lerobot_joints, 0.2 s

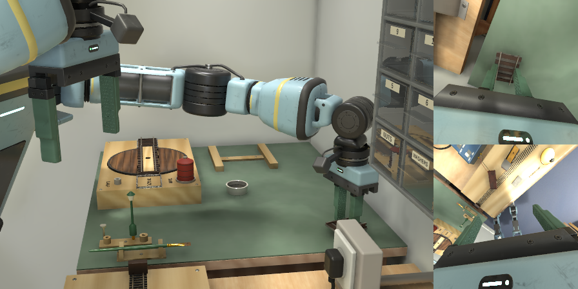R joints 135 25 -67 103 -69 115 -95, 422 -95 1119, 0 0 -100, 0 -100 0, 110. L joints 112 34 -84 43 84 -87 56, 668 399 833, 0 0 -100, -73 68 0, 35. Torso joints 367. Base. Camera 815 -621 1316, -37 88 -31, 92 38 0
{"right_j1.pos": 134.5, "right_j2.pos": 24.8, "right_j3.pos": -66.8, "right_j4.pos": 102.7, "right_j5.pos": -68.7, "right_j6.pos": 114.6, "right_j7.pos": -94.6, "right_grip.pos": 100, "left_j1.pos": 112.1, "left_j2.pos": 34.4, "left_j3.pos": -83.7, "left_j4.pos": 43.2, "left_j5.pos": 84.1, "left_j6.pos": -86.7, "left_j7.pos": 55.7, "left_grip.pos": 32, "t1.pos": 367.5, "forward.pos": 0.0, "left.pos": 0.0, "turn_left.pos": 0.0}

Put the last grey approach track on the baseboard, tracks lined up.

{"right_j1.pos": 134.5, "right_j2.pos": 24.8, "right_j3.pos": -66.8, "right_j4.pos": 102.7, "right_j5.pos": -68.7, "right_j6.pos": 114.6, "right_j7.pos": -94.6, "right_grip.pos": 100, "left_j1.pos": 112.2, "left_j2.pos": 35.0, "left_j3.pos": -83.7, "left_j4.pos": 44.3, "left_j5.pos": 84.1, "left_j6.pos": -86.8, "left_j7.pos": 55.2, "left_grip.pos": 26, "t1.pos": 367.5, "forward.pos": 0.1, "left.pos": -0.2, "turn_left.pos": 0.0}
